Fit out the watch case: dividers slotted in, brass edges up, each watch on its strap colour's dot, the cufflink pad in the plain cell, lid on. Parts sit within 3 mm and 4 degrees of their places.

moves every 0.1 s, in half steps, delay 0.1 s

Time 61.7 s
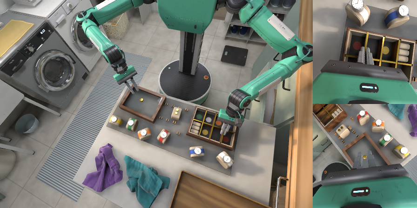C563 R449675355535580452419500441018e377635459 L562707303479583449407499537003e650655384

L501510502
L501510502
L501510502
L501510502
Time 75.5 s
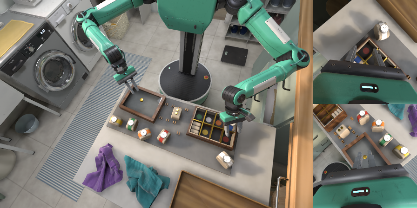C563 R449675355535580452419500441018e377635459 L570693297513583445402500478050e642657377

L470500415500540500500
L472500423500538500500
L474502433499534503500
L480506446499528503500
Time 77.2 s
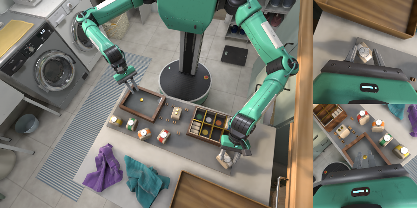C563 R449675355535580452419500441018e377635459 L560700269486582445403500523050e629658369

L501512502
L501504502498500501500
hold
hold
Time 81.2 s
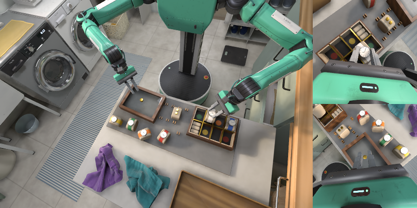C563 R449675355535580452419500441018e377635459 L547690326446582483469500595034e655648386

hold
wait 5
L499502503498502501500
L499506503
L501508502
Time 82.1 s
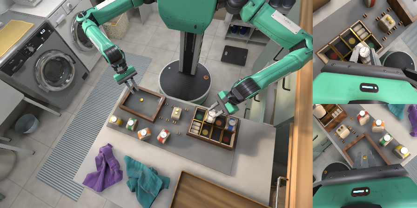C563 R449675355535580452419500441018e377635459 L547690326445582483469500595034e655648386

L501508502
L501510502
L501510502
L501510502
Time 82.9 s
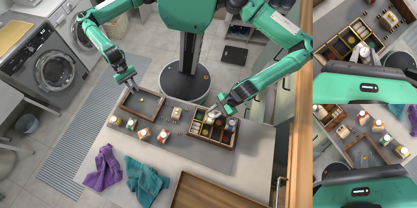C563 R449675355535580452419500441018e377635459 L547695326445582482470500595034e655649386

L501510504
L501510502
L501510502
L499510503
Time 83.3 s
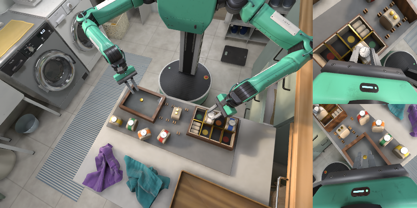C563 R449675355535580452419500441018e377635459 L547698326445582483470500595034e655650387

L499510503
L499508503
L501508502
hold
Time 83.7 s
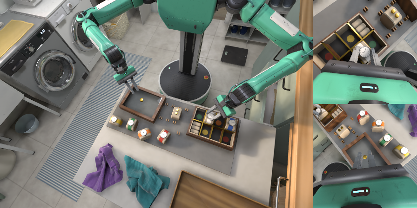C563 R449675355535580452419500441018e377635459 L547700326445582483470500595034e655651387

hold
L501500502500500500510
L501498502500500500509
hold
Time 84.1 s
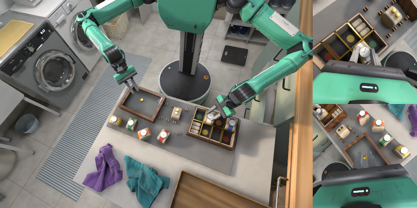C563 R449675355535580452419500441018e377635459 L547700326445582483470500595035e655651387

hold
hold
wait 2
L499484503
L494472500
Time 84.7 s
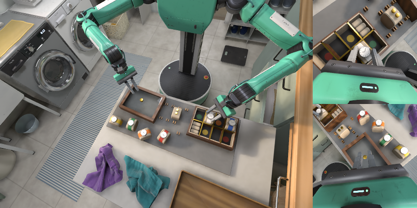C563 R449675355535580452419500441018e377635459 L547700326445582483470500595043e655651387

L474466492500502500500
L448468483500504500507
L422476473500508500500
L403484467499510498500
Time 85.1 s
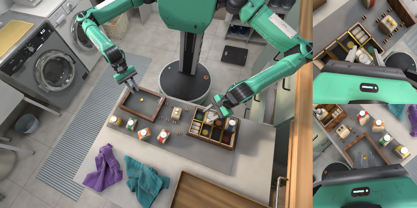C563 R449675355535580452419500441018e377635459 L540694323445582484472500596050e651652383

L395492463499510498500
L395496463500510500500
L396498465498510501500
L396498465498510501500
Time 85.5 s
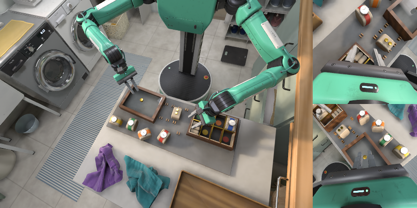C563 R449675355535580452419500441018e377635459 L518693315444582489479499598050e631659371

L393498464500510500500
L397498462499508498500
L405500468497508499500
L415502471498508501500
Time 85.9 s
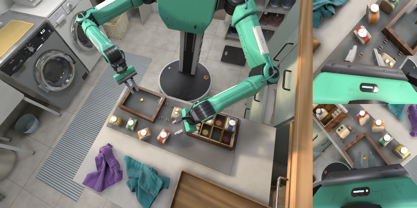C563 R449675355535580452419500441018e377635459 L497693307444583492486500599050e608661362

L433506476498506501500
L448508481498504501500
L469510489498504501500
L485508494500502500500
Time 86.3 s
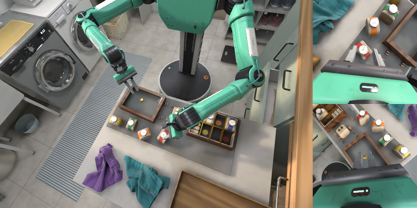C563 R449675355535580452419500441018e377635459 L483695302444582494491500600050e591660358

L496504499
hold
hold
hold
hold
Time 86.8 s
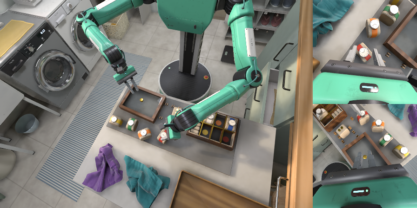C563 R449675355535580452419500441018e377635459 L482696302444582495491500600050e589660358

L503498501
L504498501
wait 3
L503506503
L503514503
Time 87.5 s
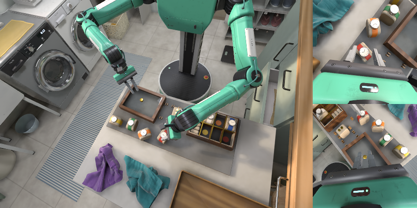C563 R449675355535580452419500441018e377635459 L482696302444582495491500600050e589660358

L503522503501498502500
L501522502
L501518502
L501512502
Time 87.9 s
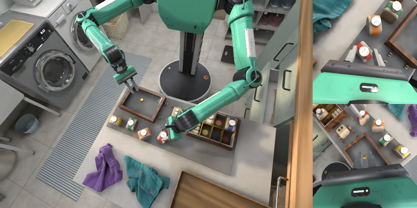C563 R449675355535580452419500441018e377635459 L482700302443582495490500600050e589662359

hold
hold
L501498502498500501478
hold
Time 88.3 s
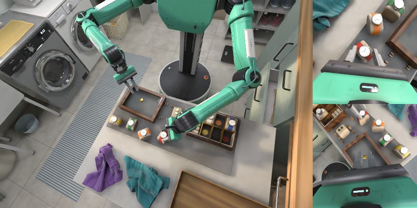C563 R449675355535580452419500441018e377635459 L482702302443582495490500600050e589663360

hold
hold
hold
L503498501500500500493
L503498501500500500504
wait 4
L501488502
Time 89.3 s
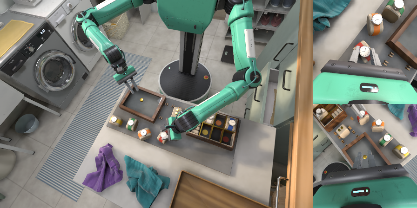C563 R449675355535580452419500441018e377635459 L482702302443582494490500600034e589663360

L503476501
L507456502
L519442500
L548434499500496500500
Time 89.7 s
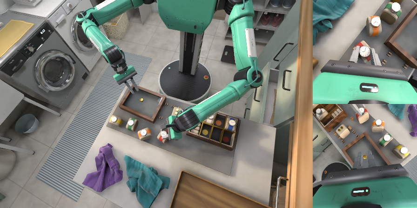C563 R449675355535580452419500441018e377635459 L483697302443582494490501600034e590661359

L577440498500494500500
L599458495500492500500
L608476494500492500500
L613490497502492499500
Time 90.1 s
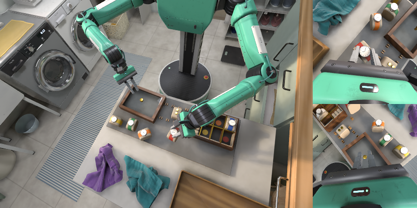C563 R449675355535580452419500441018e377635459 L499686301444582491486501599034e603657359

L611496497503492501500
L612496495500492500500
L612498495500492500500
L612498495500492500500
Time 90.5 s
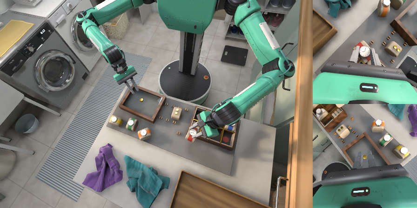C563 R449675355535580452419500441018e377635459 L523686300444582488480500598034e622656365

L613500497500492500500
L613498497500492500500
L610500495500492500500
L604502495500492500500
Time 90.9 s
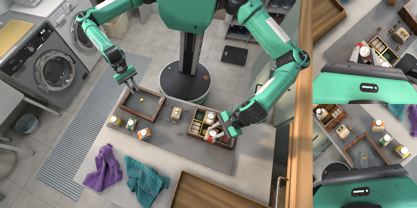C563 R449675355535580452419500441018e377635459 L546686298445582485474500597034e638653373

L592504497500492500500
L573508499500494500500
L554510499499496498500
L529514499
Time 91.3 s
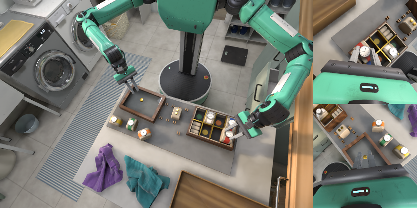C563 R449675355535580452419500441018e377635459 L564688297445582482469500595034e650649381

L511514501500498500500
hold
hold
hold
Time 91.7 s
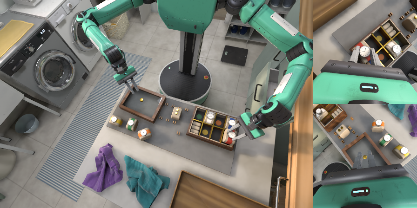C563 R449675355535580452419500441018e377635459 L566690297446582482468500595034e651649382

hold
L499498503
L497498503
L497496503
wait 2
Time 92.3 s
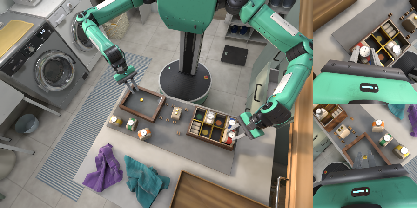C563 R449675355535580452419500441018e377635459 L566690297446582482468500595034e651649382

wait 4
L499498503
L499502503
L501506504
L501508504
L501508502
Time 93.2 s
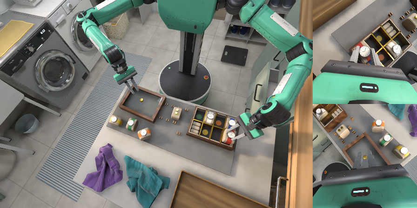C563 R449675355535580452419500441018e377635459 L566691297446582482468500595034e651650382

L499508503
L499510503
L499510503
L501510502
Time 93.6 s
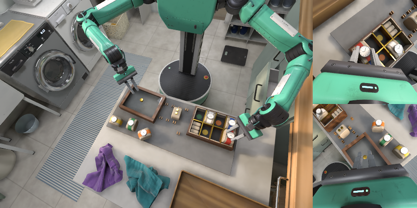C563 R449675355535580452419500441018e377635459 L566694297445582482468500595034e651650383

L501508504
L501508504
L499508503
L498508501
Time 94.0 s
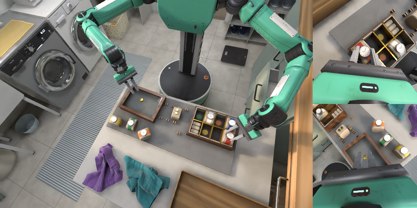C563 R449675355535580452419500441018e377635459 L566696297446582482468500595034e651651383

L499510503
L501510502
L501510502
L499508503
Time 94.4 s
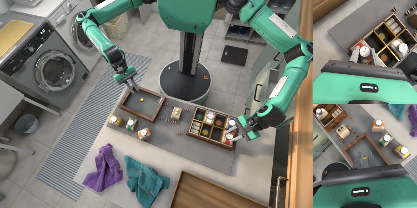C563 R449675355535580452419500441018e377635459 L566699297446582482468500595034e651652383

L499508504
L499506503
hold
hold
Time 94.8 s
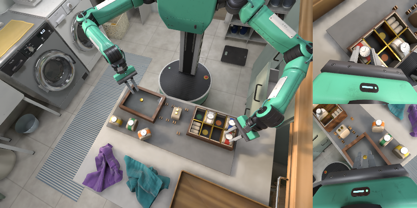C563 R449675355535580452419500441018e377635459 L566700297445582482468500595034e651653383

hold
L499498503498500501510
L499496503498500501509
hold
hold
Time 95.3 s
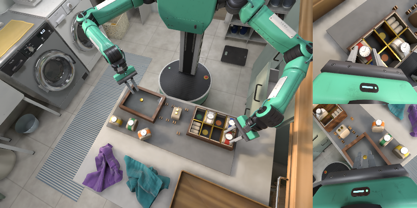C563 R449675355535580452419500441018e377635459 L566700297445582481468501595043e651653383

hold
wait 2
R496502493500500500532 L501486502
R494508481 L501470502
R489518466500502500500 L501448504
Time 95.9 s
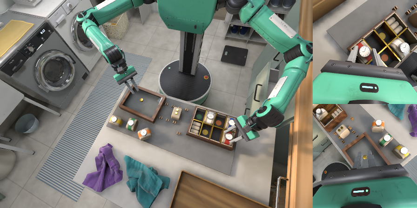C563 R449675354535580452419500441022e377635458 L566700297445582481468501595043e651652383

R484524453500504500500 L503432509500498500500
R479532437497504499500 L509414520500494500500
R477538425497506499500 L514404535500490500500
R476542420 L525410557500482500500
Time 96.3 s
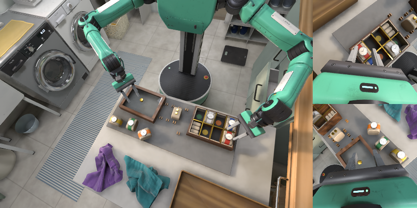C563 R446680344535580451418500442050e380638452 L567687299446582480466501594043e653648384

R476542421498506501500 L535430575500478500500
R476544428498506501500 L542454589500474500500
R480542439498506501500 L545472597500472500500
R484538453 L546490601502470499500
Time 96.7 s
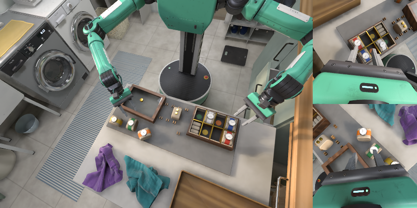C563 R441690328533580450416500445050e387643442 L574672313450582472452501588043e666635395

R489534468 L546496601503470501500
R492524484 L545500599501470502500
R496514493 L546500596500472500500e525406589
R497506499 L539502586500476500500e515424577
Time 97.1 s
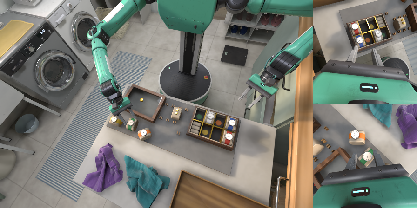C563 R439697320532580449416500446050e392647437 L583671333457582462434500575043e677614415

R499502503500502500500 L531502570500480500500e508442563
L523508551502486499500
L516508535502490499500
L508506518500494500500
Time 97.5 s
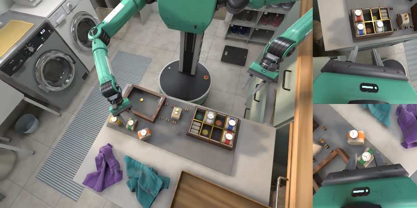C563 R438698320532580449415500447050e393647437 L590672348463582456424500564043e679600430

hold
L501498502500500500500
hold
hold
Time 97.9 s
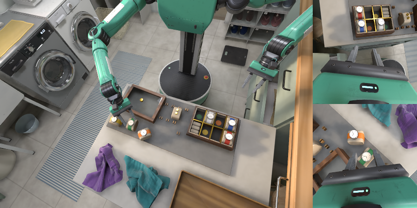C563 R438698320532580449415500447050e393647437 L592673350464582455422500562043e679598432

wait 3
R497498503
hold
hold
R499498504
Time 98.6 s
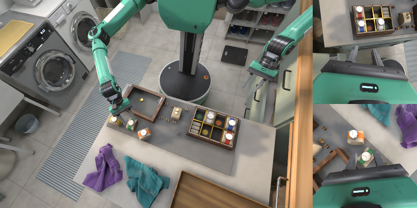C563 R438698320532580448415500447050e393647437 L592673350464582455422500563043e679598432

hold
R499502503
R501508502499498498500
R501516502
R501522502
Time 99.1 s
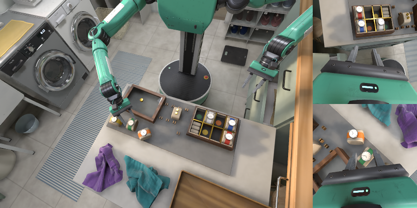C563 R438699320532579449415500447050e393648437 L592673350464582455422500563043e679598432

R499522503e505506496
R499518503
R498508501
hold
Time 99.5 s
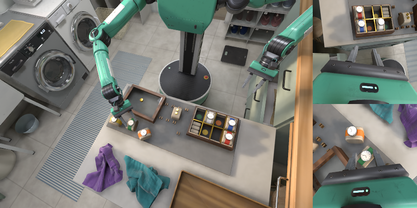C563 R438703320533579449416500446050e393649437 L592673350464582455422500563043e679598432

R499498503
R499498503500500500478
hold
hold
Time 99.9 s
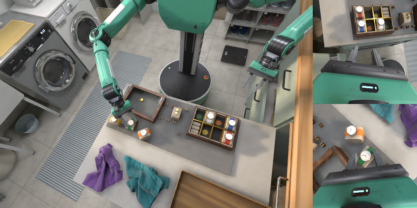C563 R438704320533579449416500446043e393650437 L592673350464582455422500563043e679598432

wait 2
R499498503498500501493
R499498503498500501504
hold
R499498503
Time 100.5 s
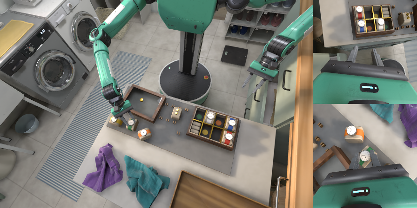C563 R438704320533579448416500446034e393650437 L592673350464582455422500563043e679598432

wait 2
R499488503
R499476504
R503456503
R512442504
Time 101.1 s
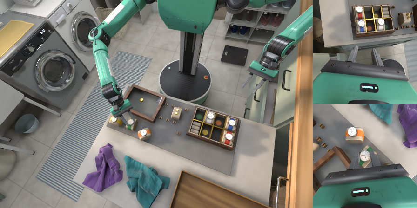C563 R438701320532579448415500447034e393649437 L592673350464582455422500563043e679598432

R534428506
R558422508
R584436512
R599460514500502500500
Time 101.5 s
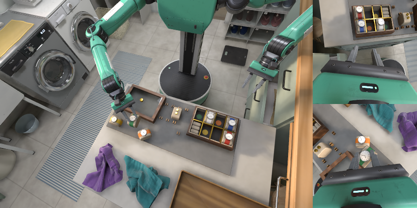C563 R447687321532579448415499447034e392643436 L592673350464582455422500563043e679598432

R606480514
R608490515
R608496515499502498500
R609498517
